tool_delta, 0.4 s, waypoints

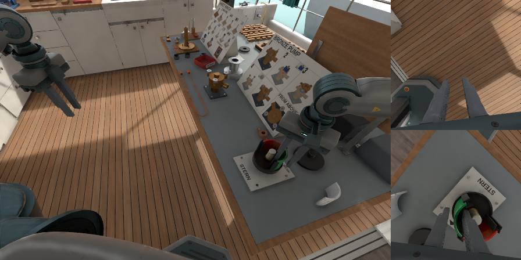R 287 474 278, 0 100 0, -77 0 64, 29. L -423 390 427, 1 100 0, 14 0 99, 29. Base. Camera 578, 0 76 65, 100 0 0

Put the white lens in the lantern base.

R500499480 L500500500 B500500500
